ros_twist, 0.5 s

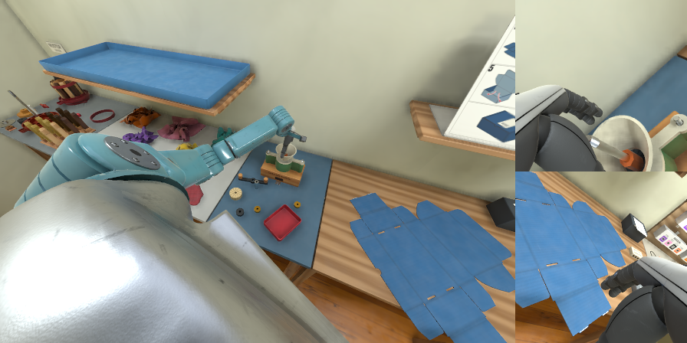R 385 -398 155, 0 0 -100, 100 0 0, 96, tips 15 -12 123, 21 106 124, 4 106 125. L 565 387 187, -1 0 -100, -91 -41 1, 96, tips 15 12 123, 24 -106 124, 7 -106 125. Base. Head 47 50. Camera 82 56 699, 44 47 -77, 73 -68 0

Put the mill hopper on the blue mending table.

right_twist: {linear: {x: 0.000, y: 0.000, z: 0.000}, angular: {x: 0.00, y: 0.00, z: 0.00}}
right_gripper: {position: 0.096}
right_thumb: {thumb_x: 0.000, thumb_y: 0.000, thumb_z: 0.000}
right_index: {index_x: 0.000, index_y: 0.000, index_z: 0.000}
right_middle: {middle_x: 0.000, middle_y: 0.000, middle_z: 0.000}
left_twist: {linear: {x: 0.000, y: 0.001, z: -0.034}, angular: {x: -0.01, y: -0.01, z: -0.02}}
left_gripper: {position: 0.091}
left_thumb: {thumb_x: 0.000, thumb_y: -0.004, thumb_z: 0.001}
left_index: {index_x: 0.000, index_y: 0.022, index_z: 0.003}
left_middle: {middle_x: 0.000, middle_y: 0.016, middle_z: 0.000}
cmd_vel: {linear: {x: 0.000, y: 0.000}, angular: {z: 0.000}}
head: {pan: 0.00, tilt: 0.00}
